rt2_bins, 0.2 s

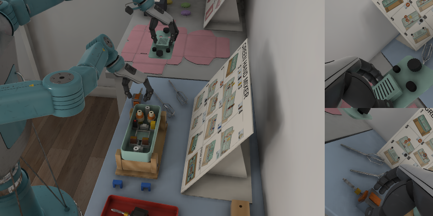R 525 127 44, 0 0 -100, 98 -18 0, 41, tips 16 21 124, 24 76 125, 6 77 125. L 623 340 146, 1 -3 -100, -99 17 -2, 41, tips 15 -19 124, 24 -76 126, 6 -76 125. Base. Camera 603 -784 768, 1 76 -65, 100 -2 -1

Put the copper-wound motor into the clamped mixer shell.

0 128 129 127 128 128 128 147 128 128 129 128 127 128 128 127 128 128 128 128 128 128 128 184 128 128 128 128 128 128 128 128 128 128 128 128
